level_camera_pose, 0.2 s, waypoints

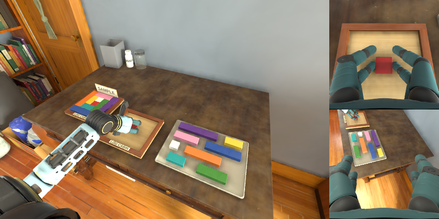R 466 238 226, -51 60 61, 68 -14 72, 112, tips 19 -66 131, 19 66 131, -19 66 131, -19 -66 131. L -145 539 493, 30 72 62, 90 0 -43, 28, tips 19 23 131, 19 -22 131, -19 -24 131, -19 23 131. Base. Camera 582, 0 67 74, 100 0 0
R616559306449560561568486572112t500500500i500500500m500500500r500500500 L464635373530572562590500457028t500500500i500500500m500500500r500500500 B500500500

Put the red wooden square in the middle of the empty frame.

L464635373530572562590500457044t500508500i500491500m500504498r500497498
